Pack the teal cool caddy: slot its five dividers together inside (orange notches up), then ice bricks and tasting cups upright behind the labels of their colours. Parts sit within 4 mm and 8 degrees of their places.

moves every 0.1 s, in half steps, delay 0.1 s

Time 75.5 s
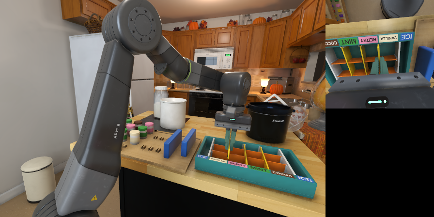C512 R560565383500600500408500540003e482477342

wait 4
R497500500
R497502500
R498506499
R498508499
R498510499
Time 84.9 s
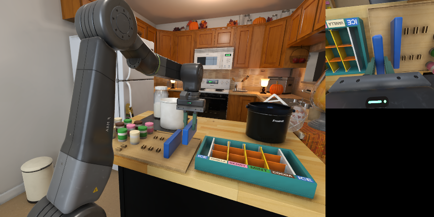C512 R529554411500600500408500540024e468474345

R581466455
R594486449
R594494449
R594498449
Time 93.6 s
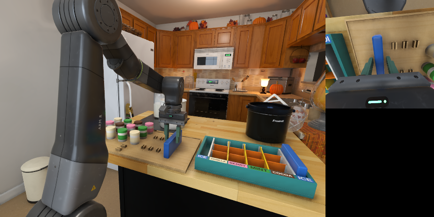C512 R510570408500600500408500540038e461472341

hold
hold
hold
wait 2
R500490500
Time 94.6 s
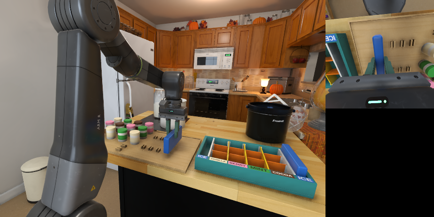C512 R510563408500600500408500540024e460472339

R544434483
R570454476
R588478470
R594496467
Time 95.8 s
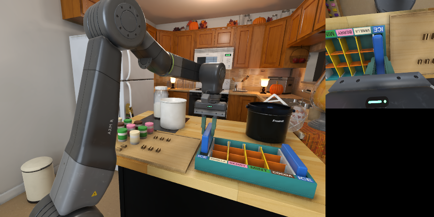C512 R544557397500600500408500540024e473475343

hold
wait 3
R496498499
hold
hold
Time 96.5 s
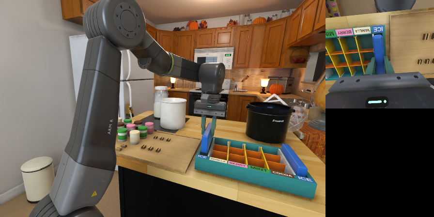C512 R544557397500600500408500540024e473474343

R500496497
hold
R498504499
R500516500
R501530498
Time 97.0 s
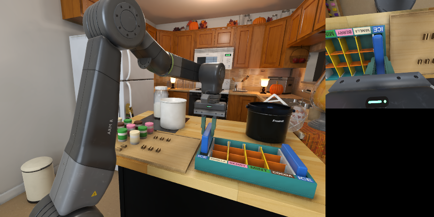C512 R544558397500600500408500540024e473475343

R501542498
R498540499
R498528499
R497518498500500500510
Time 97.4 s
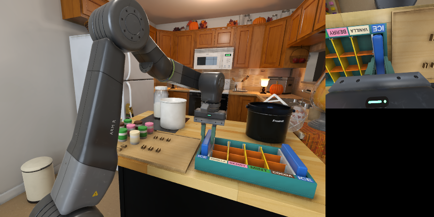C512 R544567397500600500408500540024e475476345

hold
hold
hold
hold
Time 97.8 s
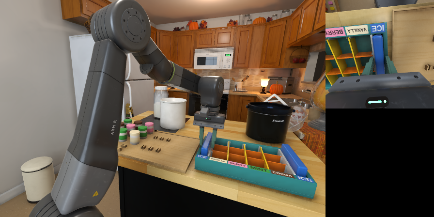C512 R544569397500600500408500540034e475476346

hold
R498488499
R498472499500502500500
R490452503500504500500
R477440507500508500526
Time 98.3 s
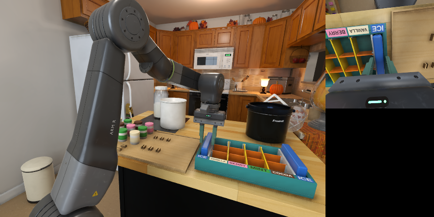C512 R544563398500600500409500541034e474475344

R445450518500516500500
R415468530500522500500
R400484536500526500500
R400492536500528500500
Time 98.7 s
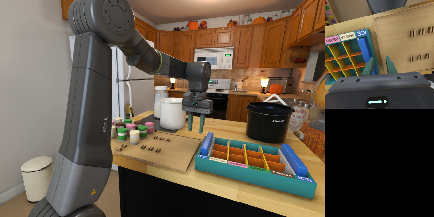C512 R527555404501600500417500555055e465472340

R400496536500528500500
R399498538502530501500
R399500538502530501500
R400500536502530501500
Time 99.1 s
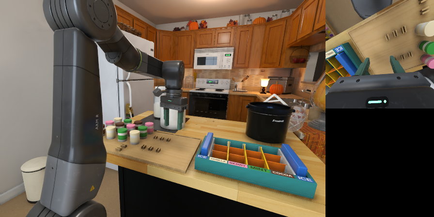C512 R508555411501600500429501571060e459471337

R401498539502530501500
R401498539500530503500
R402502537499528502500
R403506536500526500500
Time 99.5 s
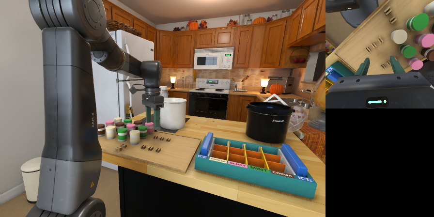C512 R483555421501600500449501586060e453471337

R414514532502524501500
R431522527502520501500
R458524515500512503500
R482522506500506503500
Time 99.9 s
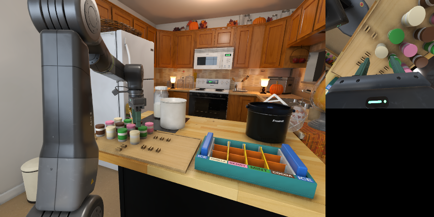C512 R467559427501600500462500593060e450472341

R496512502502504501500
hold
hold
hold
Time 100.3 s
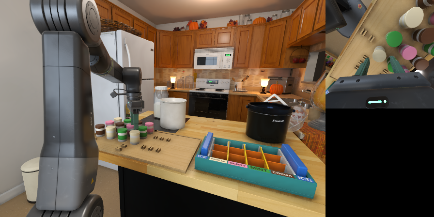C512 R467561428500600500464500593060e450472341

hold
hold
R502500497
R504500498
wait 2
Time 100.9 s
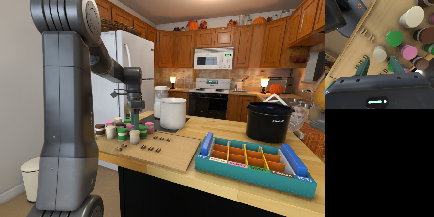C512 R467561428500600500464500593060e450472342

hold
R500508497
R500518497
R500530497
R500536497
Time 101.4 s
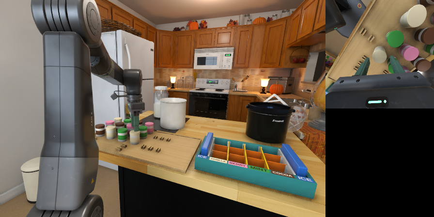C512 R467565427500600500464500593060e450472343

R501532498
R501522498
R501510498
hold
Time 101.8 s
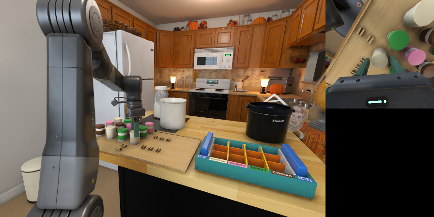C512 R467570427500600500464500593060e450473345

hold
R500498497500500500484
hold
hold
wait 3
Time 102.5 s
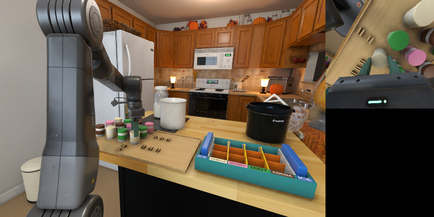C512 R467570427500600500464500593046e450473345

hold
R501500498500500500496
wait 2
R501488498
R501472498
R500446497
R502424497
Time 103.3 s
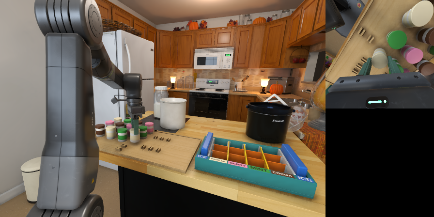C512 R467564427500600500464500593046e450472342

R512410497
R529410492
R561436487
R593466482
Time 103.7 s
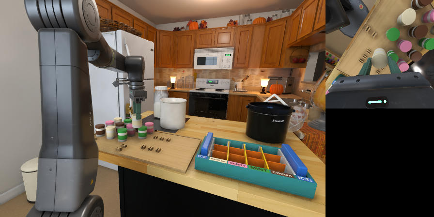C512 R474546426500600501464500593046e452471338

R607488480
R607496480
R607498480
R610498480
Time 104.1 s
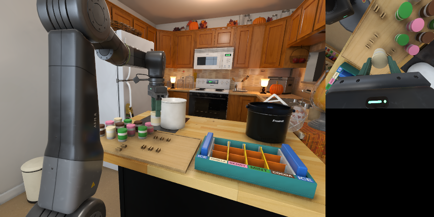C512 R498545422500600500464500593046e457472340

R610500480
R609500481
R607500480
R607498480
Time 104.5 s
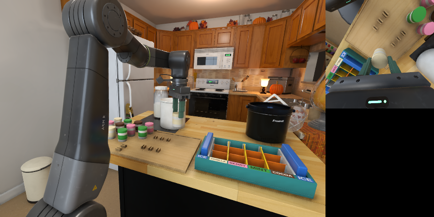C512 R519545418500600500464500593046e463473344

R607498480
R607500480
R606502479
R603506479
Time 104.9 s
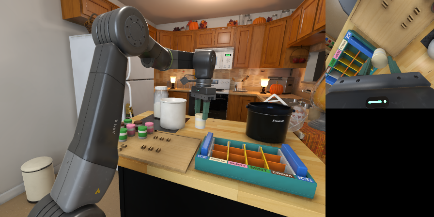C512 R547545414500600500464500593046e477478352

R593512482
R575520485
R546524490
R519520495
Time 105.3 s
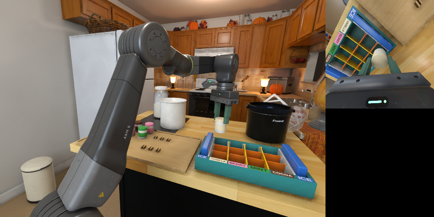C512 R563550410500600500464500593046e488484357

R504510498
hold
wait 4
R497498498
hold
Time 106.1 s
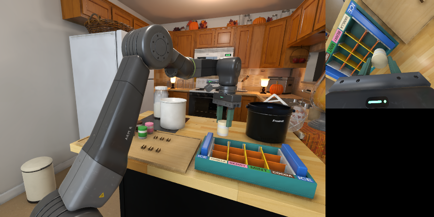C512 R564551410500600500464500593046e488484357

hold
hold
R498510499
R498524499
R498546499
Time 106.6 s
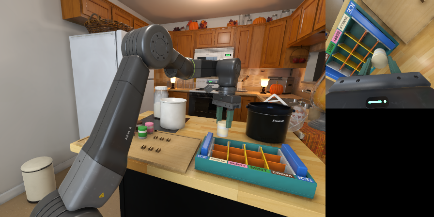C512 R564554410500600500464500593046e489484357

R498560499
R498558499
R498546499
R500532497
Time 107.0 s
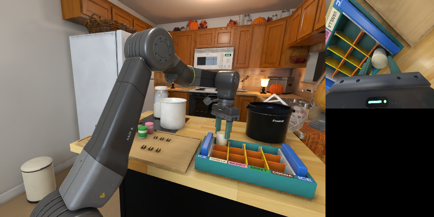C512 R564566411500600500464500593046e490485359

R500522497500500500511
hold
hold
R498498499
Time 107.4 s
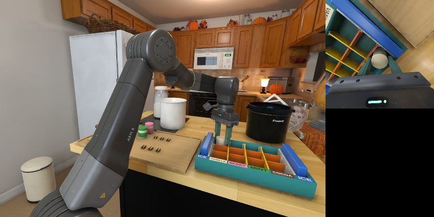C512 R564569410500600500464500593057e491486359

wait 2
R498488499
R496472499
R490450500
R478438506
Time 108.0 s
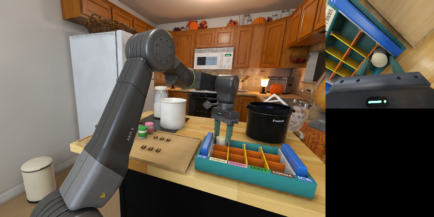C512 R564565410500600500464500593057e489485358

R447448519
R415466530
R399482535
R398492536
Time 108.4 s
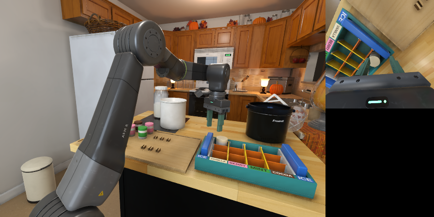C512 R553556415500600500464500593057e482481356

R399498535
R399498535
R399498535
R399498535
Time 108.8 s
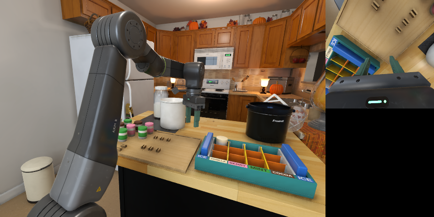C512 R527555424501600500464500593057e469477354

R398496536
R398498536
R399498535
R399498535
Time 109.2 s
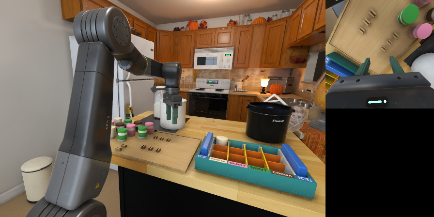C512 R505555433501600500464500593057e461476353

R399500535
R402506535
R414514529
R429520523
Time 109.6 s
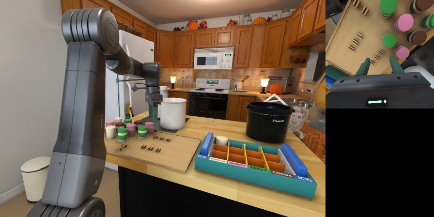C512 R482556441501600500464500593057e454476355

R456522514
R481520505
R496512499
hold
